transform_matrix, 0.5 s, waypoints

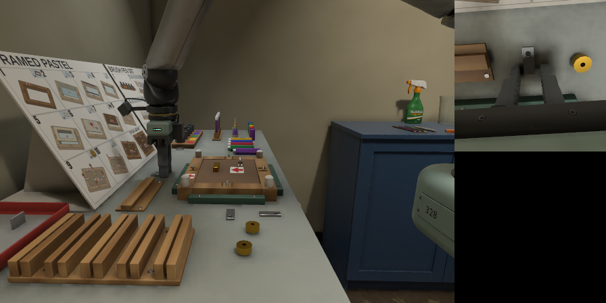R 553 -333 13, 0 0 -100, 2 -100 0, 25. Base. Camera 392 326 219, 2 -97 -23, -100 -2 0
matrix: 1.000 0.018 -0.004 0.553 0.018 -1.000 0.002 -0.333 -0.004 -0.002 -1.000 0.013; gripper: 0.025
base: 0.000 0.000 0.000

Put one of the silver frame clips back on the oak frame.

matrix: 1.000 0.019 -0.004 0.553 0.019 -1.000 0.002 -0.333 -0.004 -0.002 -1.000 0.013; gripper: 0.000
base: 0.000 0.001 0.000
